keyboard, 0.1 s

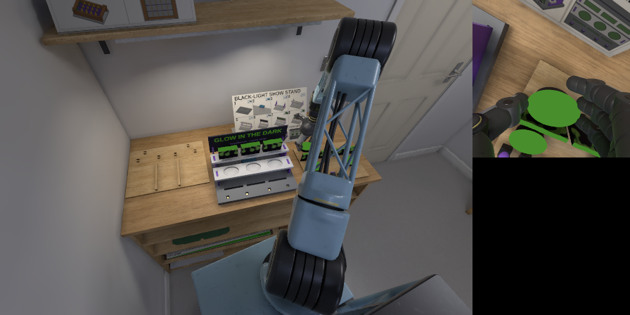R 371 839 794, 1 100 2, 79 -2 61, 65, tips 0 -42 175, 30 28 176, 0 46 178, -30 47 178. Base. Camera 1781, 0 77 64, 100 0 0

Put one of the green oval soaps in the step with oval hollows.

> a3 r14 s12 q6 x15 thumb 0 -2 1 index 0 2 0 middle 0 2 0 ring 0 2 0
